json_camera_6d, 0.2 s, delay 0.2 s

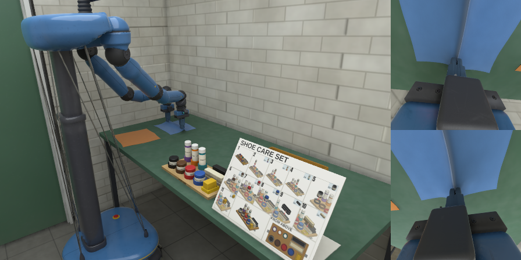R -92 -21 2010, 4 94 33, 82 -22 52, 2. L -206 -75 2170, 3 94 34, -82 21 -53, 2. Base. Camera 680, -3 -94 -33
{"right": {"position": [-0.092, -0.021, 2.010], "rotation": [-0.566, -0.257, 0.784, 0.824, -0.218, 0.523], "gripper": 0.002}, "left": {"position": [-0.206, -0.075, 2.170], "rotation": [0.568, 0.264, -0.780, -0.823, 0.211, -0.528], "gripper": 0.002}, "base": [0.000, 0.000, 0.000]}

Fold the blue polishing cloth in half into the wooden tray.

{"right": {"position": [-0.094, -0.057, 1.997], "rotation": [-0.565, -0.255, 0.785, 0.824, -0.216, 0.524], "gripper": 0.000}, "left": {"position": [-0.208, -0.109, 2.157], "rotation": [0.568, 0.265, -0.780, -0.823, 0.210, -0.528], "gripper": 0.000}, "base": [0.000, 0.000, 0.000]}
